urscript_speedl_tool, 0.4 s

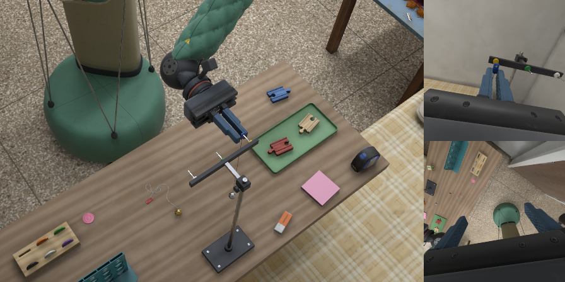R -408 733 586, 0 100 0, -99 0 13, 110. L 108 947 578, 61 0 -79, -79 0 -61, 9. Camera 1312, 5 86 51, 100 -5 0

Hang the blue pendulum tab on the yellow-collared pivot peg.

speedl(in_tool([0.000, 0.000, 0.000, 0.00, 0.00, 0.00]), a=5) # right
rq_move(0) # right
speedl(in_tool([-0.002, -0.001, 0.008, 0.00, 0.00, 0.00]), a=5) # left
rq_move(255) # left
